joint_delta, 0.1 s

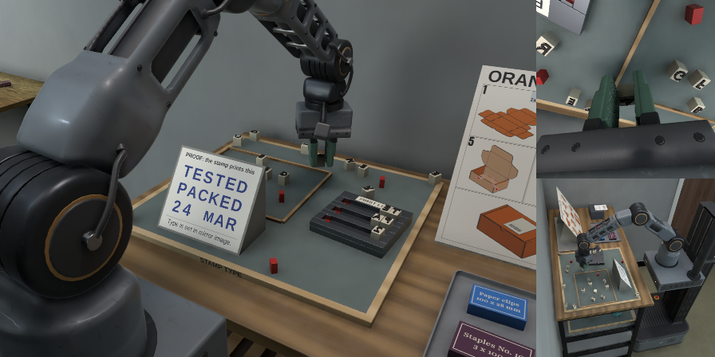R joints 2 45 80 0 55 -37, 603 -22 79, 0 0 -100, -57 82 0, 19. Torso joints 513. Base. Camera -141 -353 469, 75 45 -47, 52 -86 0

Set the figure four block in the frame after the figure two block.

R522470553501477673494 B500500500
